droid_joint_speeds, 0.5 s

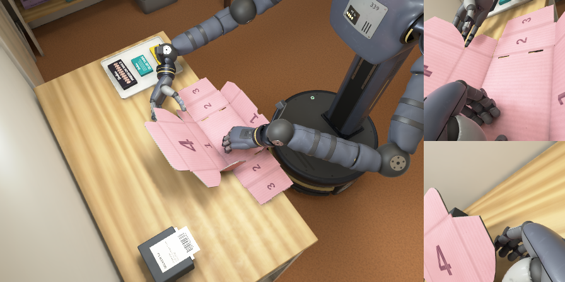R joints 49 18 -26 41 104 -56 12, 714 -120 856, -9 98 -17, 97 4 -25, 60, tips 15 10 125, 21 84 125, 4 84 125, -13 85 121, -28 87 109. L joints 49 30 -57 91 61 -60 -2, 569 58 796, -3 -7 -100, -65 76 -4, 26, tips 16 -31 122, 21 -73 125, 4 -70 124, -12 -75 121, -28 -77 109. Torso joints 634. Base. Camera 938 506 1891, -24 -41 -88, -86 52 -1

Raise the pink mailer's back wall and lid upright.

[-0.01, 0.08, -0.05, 0.26, 0.01, -0.24, -0.04, 0.38, 0.000, 0.000, 0.000, 0.000, 0.000, 0.000, 0.000, 0.000, 0.000, 0.000, 0.000, 0.000, 0.000, 0.000, 0.000, 0.00, 0.00, 0.00, 0.00, 0.00, 0.00, 0.00, 0.61, 0.000, 0.000, 0.000, 0.000, 0.000, 0.000, 0.000, 0.000, 0.000, 0.000, 0.000, 0.000, 0.000, 0.000, 0.000, 0.000, 0.000, 0.000, 0.000]
